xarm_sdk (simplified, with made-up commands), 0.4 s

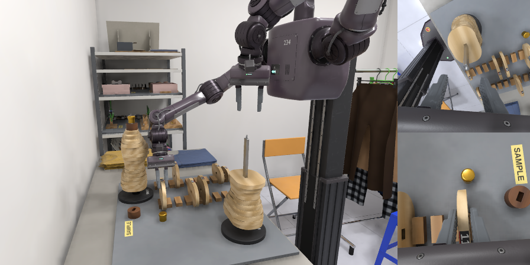R 578 -125 117, 2 43 -90, 100 -5 -1, 19. L 349 162 468, -13 -20 -97, 84 -55 0, 49. Base. Camera 736 898 580, -28 -93 -23, -96 29 0
right.set_servo_cartesian([577.9, -125.0, 116.9, -179.6, -25.3, 86.9])
right.set_gripper_position(146)
left.set_servo_cartesian([348.9, 162.4, 468.3, 179.9, 14.0, 56.9])
left.set_gripper_position(378)
base.move(0.0, 0.0, 0.0)

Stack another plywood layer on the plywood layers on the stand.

right.set_servo_cartesian([577.2, -124.3, 117.0, -179.6, -25.2, 86.9])
right.set_gripper_position(2)
left.set_servo_cartesian([349.2, 162.7, 468.1, 179.9, 14.1, 56.9])
